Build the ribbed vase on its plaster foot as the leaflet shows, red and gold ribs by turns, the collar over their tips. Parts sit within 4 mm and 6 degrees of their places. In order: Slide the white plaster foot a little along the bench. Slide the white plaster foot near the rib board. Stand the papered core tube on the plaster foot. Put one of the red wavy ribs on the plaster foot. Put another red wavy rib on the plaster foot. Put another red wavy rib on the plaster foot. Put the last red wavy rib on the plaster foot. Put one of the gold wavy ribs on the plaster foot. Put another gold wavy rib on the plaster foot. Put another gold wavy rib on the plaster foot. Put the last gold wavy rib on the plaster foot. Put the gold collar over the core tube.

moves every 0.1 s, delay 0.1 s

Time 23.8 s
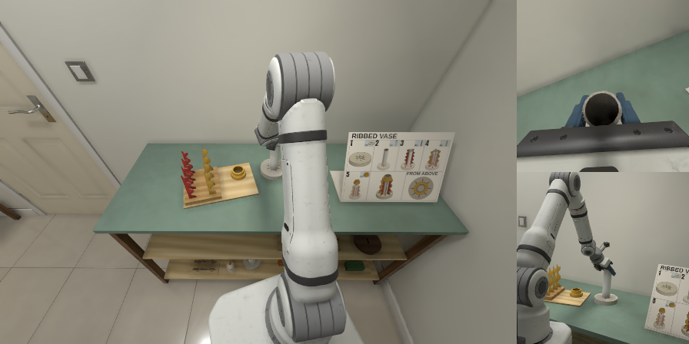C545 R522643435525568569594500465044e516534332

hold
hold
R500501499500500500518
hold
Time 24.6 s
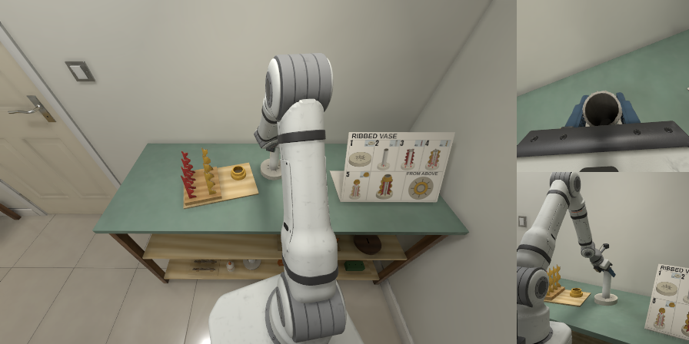C545 R522645435525568569594500466048e516534332

hold
hold
hold
hold
R499493496
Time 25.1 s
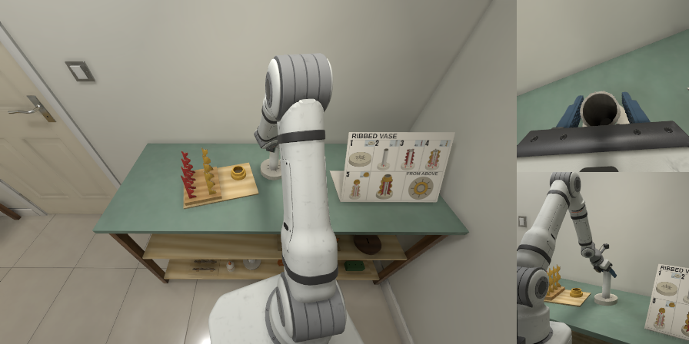C545 R522645435525568569594500466062e516534332

R497486491
R494475483
R492468478
R490466475499500501500
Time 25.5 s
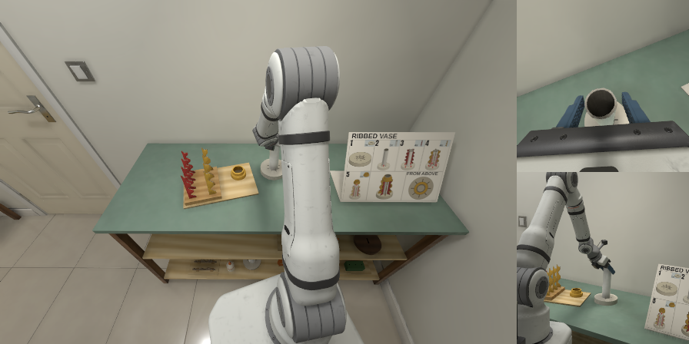C545 R520636429525568569594500466062e516528323

R487469475499501502500
R478479476497503505500
R469490475495506508500
R458499474492510512500
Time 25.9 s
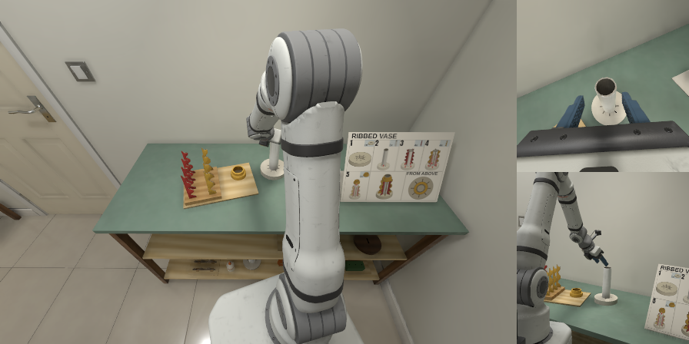C545 R511626418524572565592505461062e515522311

R450505471490512514500
R444508468489514516500
R442508466488515516500
R441507466488516515500
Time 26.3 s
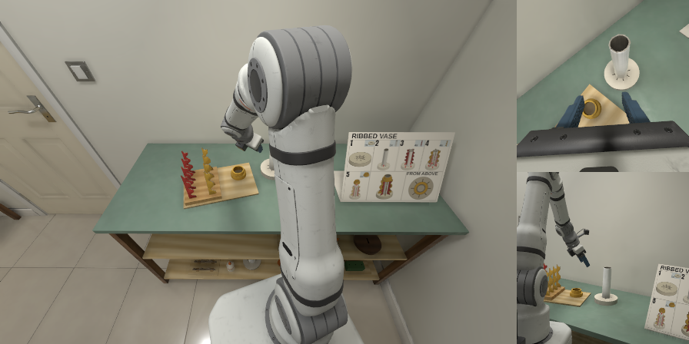C545 R489628405518585550580516443062e509522307

R441508466488516514500
R441508467487517513500
R441507467486517513500
R441507466486518512500
